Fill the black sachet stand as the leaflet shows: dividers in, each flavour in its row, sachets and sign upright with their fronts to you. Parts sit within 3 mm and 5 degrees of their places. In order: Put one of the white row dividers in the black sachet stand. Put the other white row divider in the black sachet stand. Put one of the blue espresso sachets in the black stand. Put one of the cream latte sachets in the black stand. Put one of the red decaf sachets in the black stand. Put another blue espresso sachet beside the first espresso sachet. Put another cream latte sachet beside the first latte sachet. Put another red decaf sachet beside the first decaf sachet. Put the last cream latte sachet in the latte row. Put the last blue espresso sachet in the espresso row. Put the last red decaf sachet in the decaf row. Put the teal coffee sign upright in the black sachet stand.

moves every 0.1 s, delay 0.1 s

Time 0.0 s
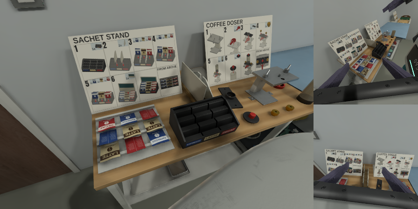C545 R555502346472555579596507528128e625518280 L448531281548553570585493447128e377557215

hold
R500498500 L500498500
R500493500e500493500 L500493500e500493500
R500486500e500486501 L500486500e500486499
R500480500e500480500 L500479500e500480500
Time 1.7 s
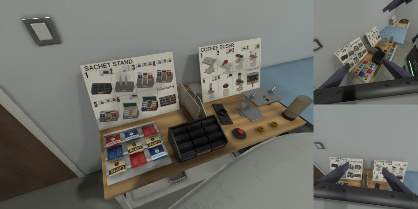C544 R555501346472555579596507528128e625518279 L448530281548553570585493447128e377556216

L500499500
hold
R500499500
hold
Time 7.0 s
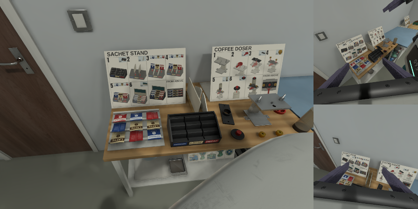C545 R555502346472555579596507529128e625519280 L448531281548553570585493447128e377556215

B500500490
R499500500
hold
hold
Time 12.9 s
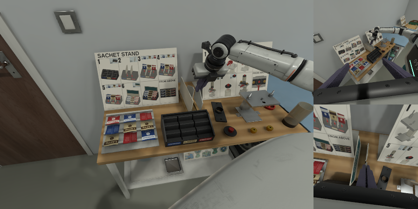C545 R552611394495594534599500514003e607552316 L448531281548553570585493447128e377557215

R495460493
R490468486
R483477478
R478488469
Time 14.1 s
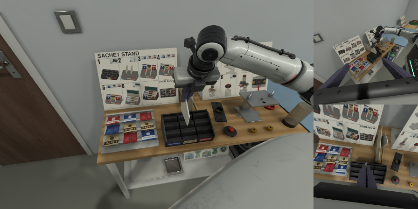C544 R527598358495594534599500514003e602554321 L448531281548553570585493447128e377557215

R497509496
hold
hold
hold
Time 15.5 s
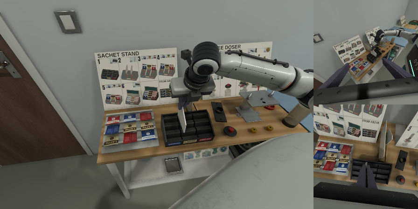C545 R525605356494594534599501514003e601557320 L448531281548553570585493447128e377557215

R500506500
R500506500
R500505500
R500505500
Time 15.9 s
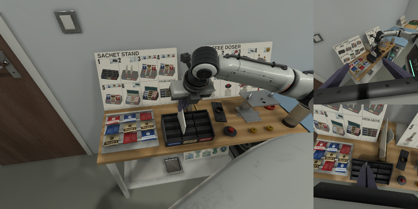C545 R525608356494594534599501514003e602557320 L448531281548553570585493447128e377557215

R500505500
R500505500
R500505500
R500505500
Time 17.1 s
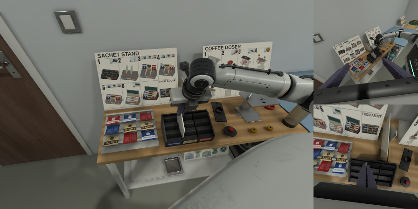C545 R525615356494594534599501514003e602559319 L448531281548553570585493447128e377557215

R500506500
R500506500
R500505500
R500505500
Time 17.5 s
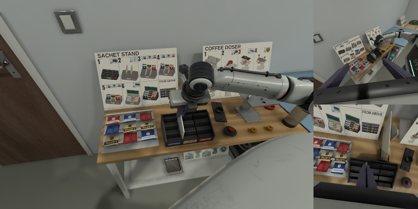C545 R525618357494594534599501514003e602559319 L448531281548553570585493447128e377557215

R500505500
R500505500
R500505500
R500505500
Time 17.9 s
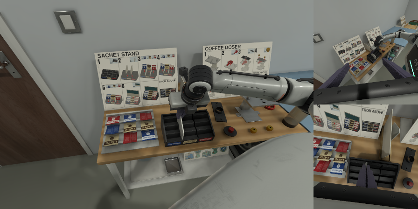C545 R525620357494594534599501514003e602560318 L448531281548553570585493447128e377557215

R500505500
R500506499
R500506499
R500505500
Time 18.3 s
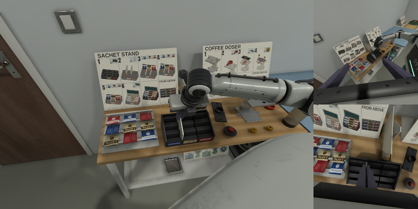C545 R525623356494594534599501514003e602561318 L448531281548553570585493447128e377557215

R500505500
R500505500
R500505500
R500505500
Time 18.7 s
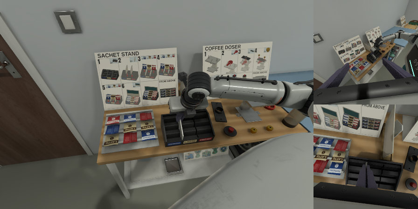C545 R525625356494594534599501514003e602561318 L448531281548553570585493447128e377557215

R500504500
R500504500
hold
R500500500500500500500
hold
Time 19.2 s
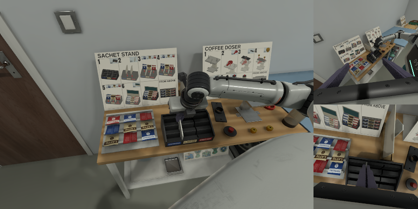C544 R525625357494594533599501514003e602562318 L448531281548553570585493447128e377557215

hold
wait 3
R500500500501500500517
hold
hold
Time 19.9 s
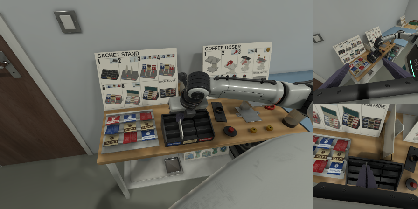C545 R525625356494594534599501514003e602562318 L448531281548553570585493447128e377557215

hold
hold
hold
hold
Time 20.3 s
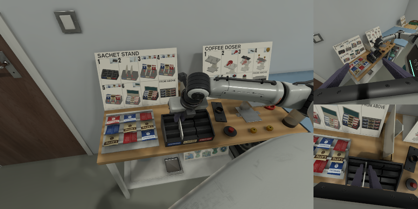C545 R525625357494594534599501514020e602562318 L448531281548553570585493447128e377557215

R500494500
R500486500500501501500
R502478504499506502500
R504474508498512504504
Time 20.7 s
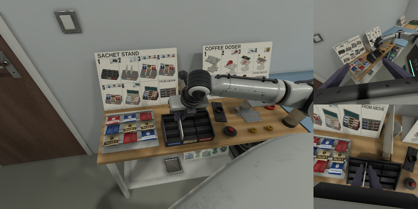C545 R525622357494594534599502513020e602561318 L448531281548553570585493447128e377557215

R506477514497522507500
R509483519496531510500
R511489523495537512500
R512492525495542512500
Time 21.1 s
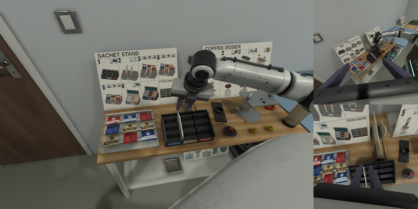C544 R528612362495595532597512481024e602558319 L448531281548553570585493447128e377557215

R512494526495543512500
R512495526496543512500
R512496526496543511500
R513498526495544510500
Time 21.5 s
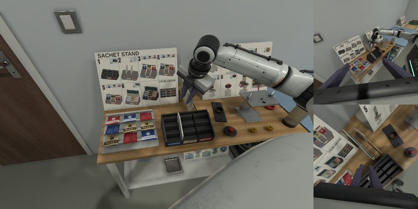C545 R533609374495596527561524425024e601559320 L448531281548553570585493447128e377557215

R513499526495544510500
R513498526496544510500
R512498526497544509500
R512499526496544508500
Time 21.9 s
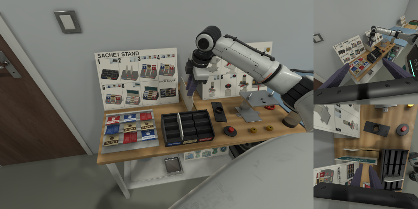C545 R539608386497597522495522403024e596562323 L448531281548553570585493447128e377557215

R512498526496544508500
R512498526497544507500
R512499525497543506500
R512499524497542506500
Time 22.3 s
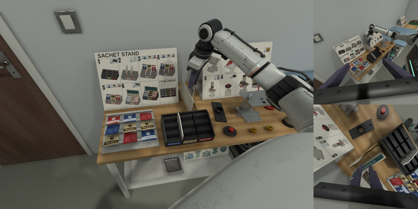C545 R544608397498598517432511428024e588564327 L448531281548553570585493447128e377557215

R510499521498536505500
R508499517498529504500
R506499512499520502500
R503499508500512501500
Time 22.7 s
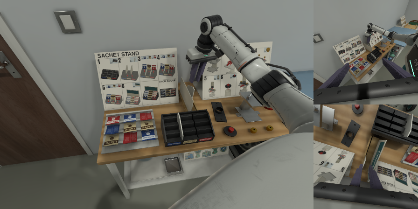C545 R549607406498599513403501475024e579563331 L448531281548553570585493447128e377557215

R502499504501506500500
hold
R500500500500500500500
hold
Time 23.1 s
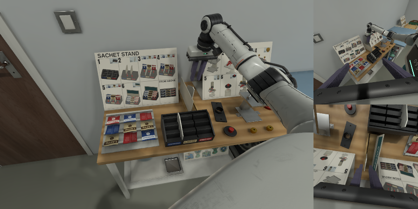C545 R550607408499599513401500487024e577562332 L448531281548553570585493447128e377557215

hold
R500505500
R500511500
R500519500
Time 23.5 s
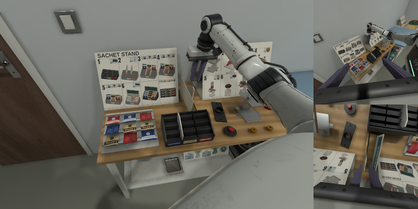C544 R550608408498599513401500486024e577562332 L448531281548553570585493447128e377557215

R500526500
R500530500
R500529500501499500500
R500523500
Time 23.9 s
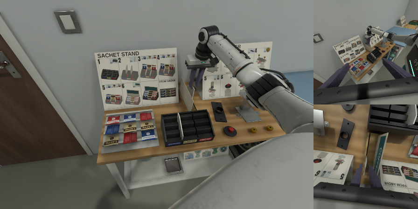C545 R550619408498599513401500486024e577566331 L448531281548553570585493447128e377557215

R500515500e503502498
R500507500
hold
hold
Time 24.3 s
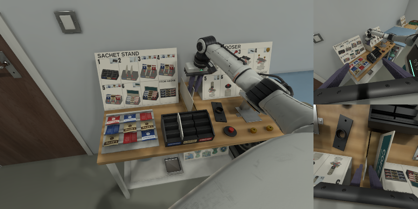C545 R550626408499599514401501486024e578568330 L448531281548553570585493447128e377557215

R500500500500500500476
hold
hold
hold
hold
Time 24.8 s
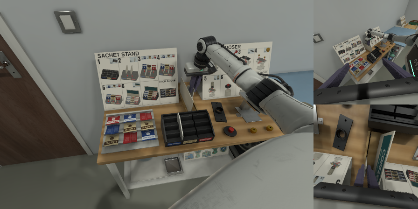C545 R550626408498599514401500486003e578568330 L448531281548553570585493447128e377557215

hold
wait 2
R499496500
R499491500
R500482500
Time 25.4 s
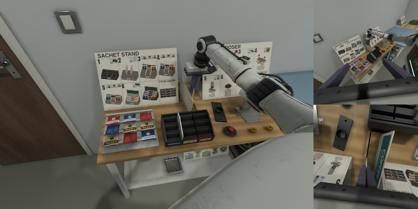C545 R550625408499599514401501486003e578568330 L448531281548553570585493447128e377557215

R500474500
R500464500
R500457500
R500456499500498500500
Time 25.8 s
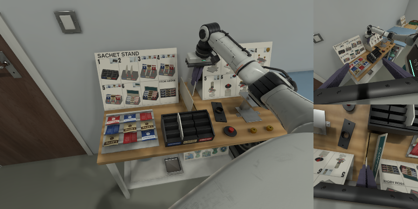C545 R550612408498599514401500485003e578564331 L448531281548553570585493447128e377557215

R500459497499495499500
R500466494499489498500
R499475490499482497500
R498485486498474496500
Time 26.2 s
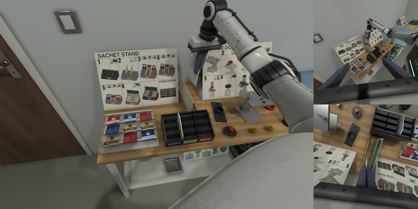C545 R550595406499599513404502473003e577557334 L448531281548553570585493447128e377557215

R497491483497468496500e510492498
R497494481497465496500e516489496
R497496480497464497500e517489495
R497496479496463498500e515487496
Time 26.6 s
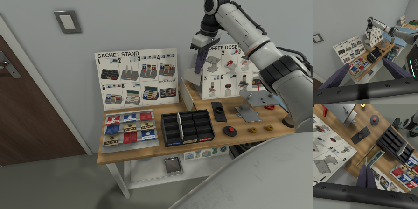C545 R548591398500600509429506430003e582553333 L448531281548553570585493447128e377557215

R497497479496463498500e513489496
R497496480497464498500e512492495
R497496480497464498500e510492496
R497496480497463499500e509494496
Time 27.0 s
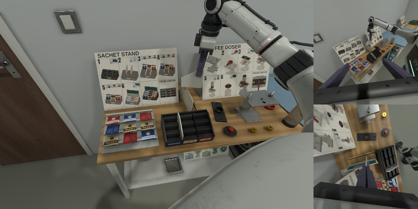C545 R547589389500600504479504402003e588549330 L448531281548553570585493447128e377557215

R497496480496463499500e508493496
R498496480496463499500e508492496
R497496480496463500500
R497498480496464501500
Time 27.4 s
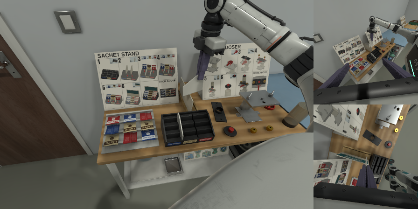C545 R546587380501600499536499407003e592545329 L448531281548553570585493447128e377557215

R497500480496464501500
R497503480496463502500
R498505479496463502500
R498509480496464502500
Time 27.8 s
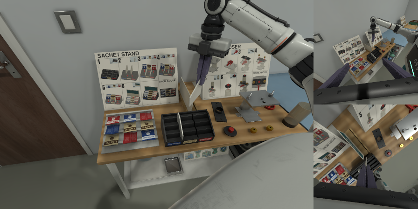C545 R544588371501600494581496441003e595546327 L448531281548553570585493447128e377557215

R497512480496464503500
R497515481496465504500
R498517483496468504500
R498518486497476503500
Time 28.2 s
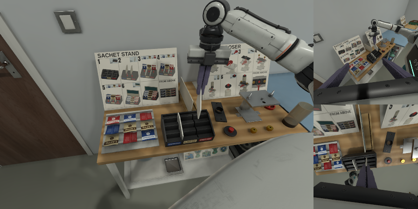C545 R543594362501599489600498493003e598547325 L448531281548553570585493447128e377557215

R498517491498484502500
R499513495499491501500
R500508498
R501504500500499500500
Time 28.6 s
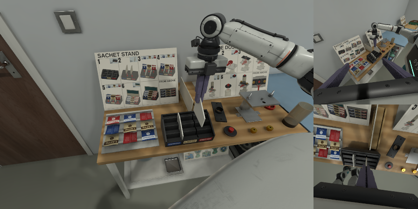C545 R542601359501599486599501514003e600549323 L448531281548553570585493447128e377557215

hold
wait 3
R499501500
R499502500
R500504500
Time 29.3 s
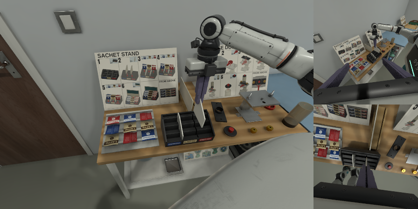C545 R542601359501599486599501515003e600549323 L448531281548553570585493447128e377557215

R500505499500501500500
R500506499
R500506500
R500505500
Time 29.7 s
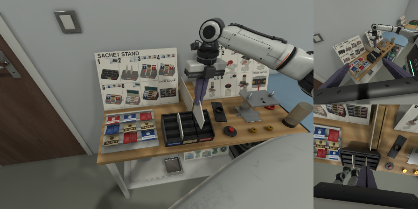C545 R542603359501599486599501514003e600549323 L448531281548553570585493447128e377557215

R500505500
R500505500
R500505500
R500505500
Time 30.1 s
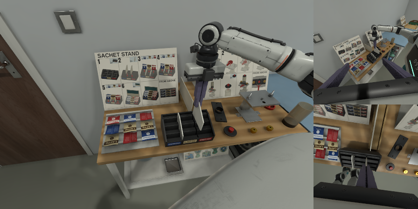C545 R542606359501599486599501514003e600550322 L448531281548553570585493447128e377557215

R500506500
R500506500
R500505500
R500505500
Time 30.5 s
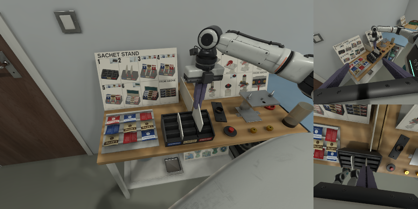C545 R542609359501599486599501514003e600550322 L448531281548553570585493447128e377557215

R500506500
R500506500
R500505500
R500505501
